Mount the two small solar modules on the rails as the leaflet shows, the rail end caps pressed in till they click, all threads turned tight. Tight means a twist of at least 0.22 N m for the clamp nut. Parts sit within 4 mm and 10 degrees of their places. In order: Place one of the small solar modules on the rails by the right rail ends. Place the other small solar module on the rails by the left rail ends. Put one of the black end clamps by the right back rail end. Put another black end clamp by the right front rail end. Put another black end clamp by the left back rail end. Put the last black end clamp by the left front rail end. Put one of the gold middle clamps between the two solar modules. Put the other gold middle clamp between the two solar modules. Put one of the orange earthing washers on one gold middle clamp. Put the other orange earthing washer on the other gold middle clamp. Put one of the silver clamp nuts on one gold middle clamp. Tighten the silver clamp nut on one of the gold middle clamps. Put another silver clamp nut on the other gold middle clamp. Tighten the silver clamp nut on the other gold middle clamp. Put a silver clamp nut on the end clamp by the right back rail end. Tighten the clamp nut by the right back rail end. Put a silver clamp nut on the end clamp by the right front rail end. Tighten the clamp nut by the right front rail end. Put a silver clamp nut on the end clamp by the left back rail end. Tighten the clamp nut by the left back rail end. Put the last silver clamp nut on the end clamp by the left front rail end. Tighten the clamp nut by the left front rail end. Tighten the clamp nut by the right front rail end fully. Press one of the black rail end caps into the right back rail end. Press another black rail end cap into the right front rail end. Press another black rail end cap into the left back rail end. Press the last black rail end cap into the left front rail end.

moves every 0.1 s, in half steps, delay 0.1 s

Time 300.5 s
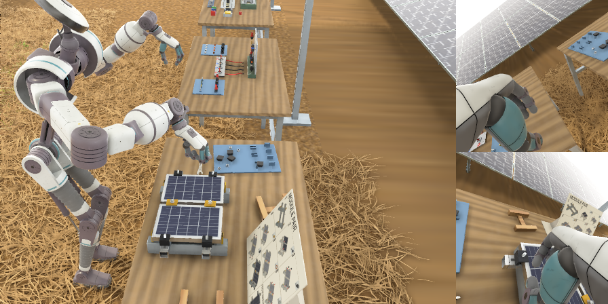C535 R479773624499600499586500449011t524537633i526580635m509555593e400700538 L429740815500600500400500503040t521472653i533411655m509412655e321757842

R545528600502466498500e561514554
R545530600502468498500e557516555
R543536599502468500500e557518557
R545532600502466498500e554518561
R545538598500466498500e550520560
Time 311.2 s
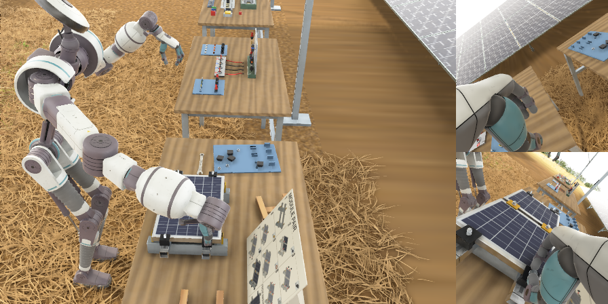C535 R493785519499600499510501599001t524542633i527572635m509556579e397710537 L430740815500600500400500503040t521472653i533411655m509412655e321758842

R499500496502600498500
R498500498502602498500e367478427
R498500498503594496500
R498500500501582496500
R498502500500574498500
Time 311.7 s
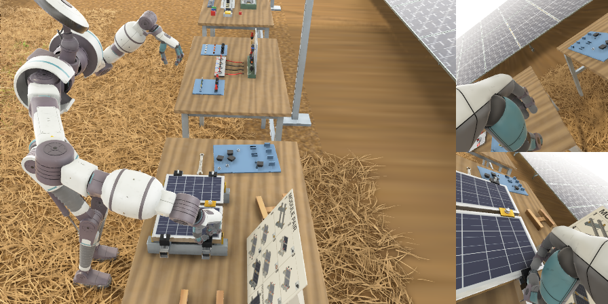C535 R492785518499600500577501564001t524543634i527572635m509556579e371706522 L429740815500600500400500503040t521472653i533411655m509412655e321758842

R498502500500568498500
R498502500500562498500e456478486
R498502500500558498500
R498502502500558500500
R498502502500558500500
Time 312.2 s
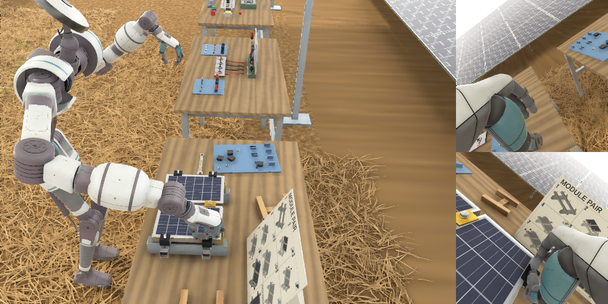C535 R492785518499600500600501506000t524543634i527573635m509556579e357701517 L429740815500600500400500503040t521472653i533411655m509412655e321757842

R498502502500556500500
R498502502498556500500
R498502500498558500500
R498502500500564500500
R498502500500572500500
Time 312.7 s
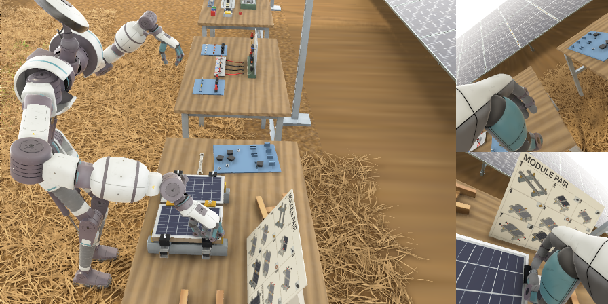C535 R492785518500600501592500461000t524543634i527573635m509556579e356700517 L429740815500600500400500503040t521472653i533411655m509412655e321757842

R498502502498578502500
R500502502500588502500
R500502502500602502500e582502529
R498502502500610502500
R500502502500612502500
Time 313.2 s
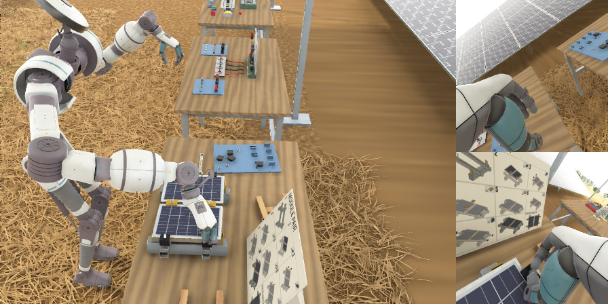C535 R491785518501600501537501407000t524543634i527572635m509556579e367702520 L429740815500600500400500502040t521472653i533411655m509412655e321757842

R499502504499614504500e608512554
R499502504499614504500
R499502504499612504500
R499504504499612504500e597524568
R500504502501612504500
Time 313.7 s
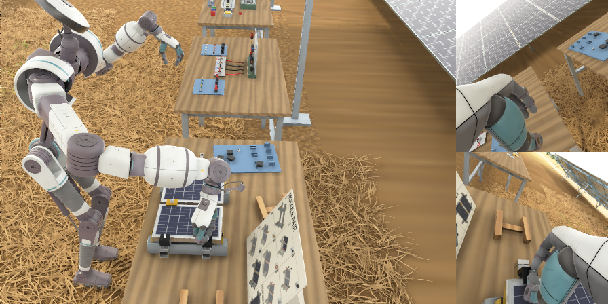C535 R491785519501600500433501426000t524543634i527572635m509556579e397707537 L430740815500600500400500503040t521472653i533411655m509412655e321757842

R502504502502612502500
R500504502500592502500e566518563
R500504502500562502500e546500547
R498504502500534502500
hold
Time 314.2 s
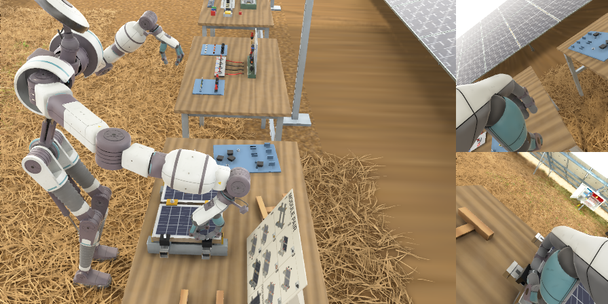C535 R491785519500600500401500485000t524543634i527572635m509556579e412710550 L430740815500600500400500503040t521472653i533411655m509412655e321757842

hold
hold
R500496500500490500500t500506497i501494497
R500490498500474500500t500501499i500499499
R501490496500442498500t500499500i500501500e461474458
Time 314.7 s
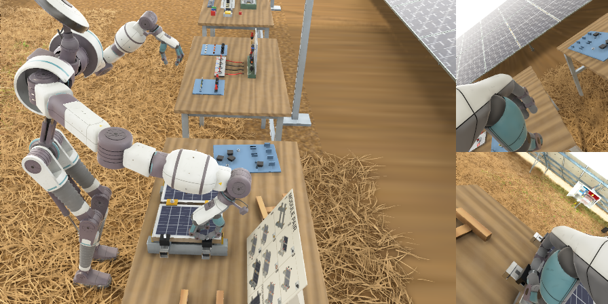C535 R491785519500600500402500479001t524543634i527572635m509556579e411709549 L430740815500600500400500503040t521472653i533411655m509412655e321757842

R499490496500410498500e438466438
R496494497500394500500t500499500e423466431
R494502499500390500500t500497500i500503500m500499504
R498502498500390498500m500499506
R501500496500390498500m500499507e402478436
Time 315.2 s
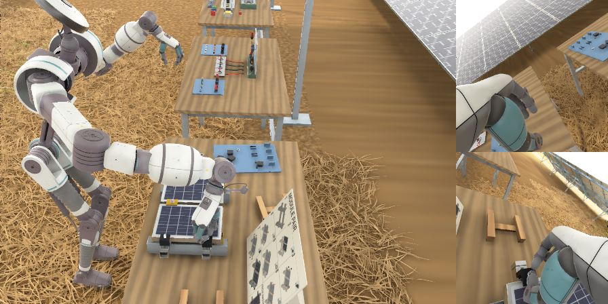C535 R491783518500600500456500410005t524540634i527575635m509555583e392702533 L429740815500600500400500503040t521472653i533411655m509412655e321758842

R501502496500390498500m500500507
R498500498500390498500m500500506
R498500498500390498500m500500505e397492453
R501500496500390498500m500500503
R503500496503396496500m500500502
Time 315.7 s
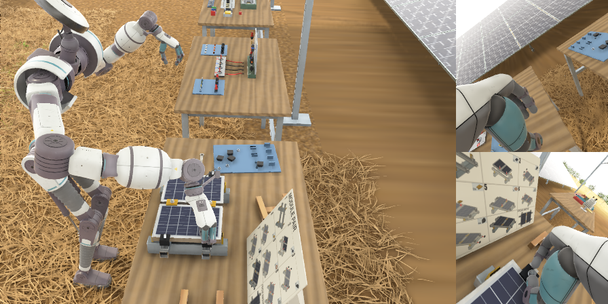C535 R491783518498600500552500414006t524539634i527576635m509554592e367699520 L429739815500600500400500503040t521472653i533411655m509412655e320757842

R503504496503404496500e429496477
R503500496503416496500
R502498498503428496500
R500502498502438498500
R502500498502440498500
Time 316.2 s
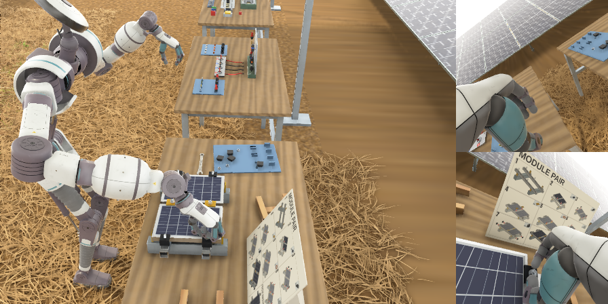C535 R491784519499600500596501471006t524539634i527576635m509554593e356699517 L429740815500600500400500503040t521472653i533411655m509412655e320757842

R503500494502442498500
R503500494502444498500e510498502
R505500497502446500500
R504498499500446500500
R504498501502442500500e527526509
